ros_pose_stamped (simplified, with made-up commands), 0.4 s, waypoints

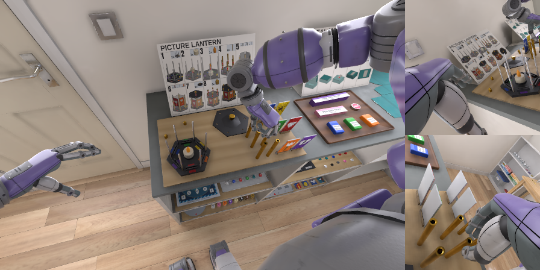R 348 -336 942, 0 0 -100, -79 -61 0, 22, tips 15 29 124, 23 65 126, 7 65 125, -10 41 66. L 366 207 993, 12 -45 -88, -67 62 -40, 96, tips 15 12 123, 21 -106 124, 4 -106 125, -13 -107 122. Base. Head -21 55. Camera 99 -26 1400, 54 -20 -82, -35 -94 0
right_pose: {position: {x: 0.3483, y: -0.3356, z: 0.9420}, orientation: {x: -0.898, y: 0.440, z: 0.002, w: 0.001}}
right_gripper: {position: 0.0218}
right_thumb: {thumb_x: 0.0150, thumb_y: 0.0285, thumb_z: 0.1242}
right_index: {index_x: 0.0232, index_y: 0.0653, index_z: 0.1256}
right_middle: {middle_x: 0.0066, middle_y: 0.0653, middle_z: 0.1248}
right_ring: {ring_x: -0.0102, ring_y: 0.0406, ring_z: 0.0659}
left_pose: {position: {x: 0.3658, y: 0.2067, z: 0.9933}, orientation: {x: 0.366, y: -0.899, z: 0.239, w: 0.033}}
left_gripper: {position: 0.0960}
left_thumb: {thumb_x: 0.0150, thumb_y: 0.0120, thumb_z: 0.1231}
left_index: {index_x: 0.0211, index_y: -0.1057, index_z: 0.1242}
left_middle: {middle_x: 0.0040, middle_y: -0.1062, middle_z: 0.1253}
left_ring: {ring_x: -0.0125, ring_y: -0.1069, ring_z: 0.1215}
base: {forward: 0.0000, left: 0.0000, turn_left: 0.000}
head: {pan: -0.359, tilt: 0.956}

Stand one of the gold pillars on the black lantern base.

right_pose: {position: {x: 0.3486, y: -0.3356, z: 0.9212}, orientation: {x: -0.899, y: 0.439, z: 0.000, w: 0.000}}
right_thumb: {thumb_x: 0.0149, thumb_y: 0.0286, thumb_z: 0.1242}
right_middle: {middle_x: 0.0066, middle_y: 0.0654, middle_z: 0.1248}
right_ring: {ring_x: -0.0102, ring_y: 0.0406, ring_z: 0.0654}
left_pose: {position: {x: 0.3660, y: 0.2068, z: 0.9934}, orientation: {x: 0.366, y: -0.899, z: 0.239, w: 0.033}}
base: {forward: 0.0001, left: 0.0000, turn_left: 0.000}
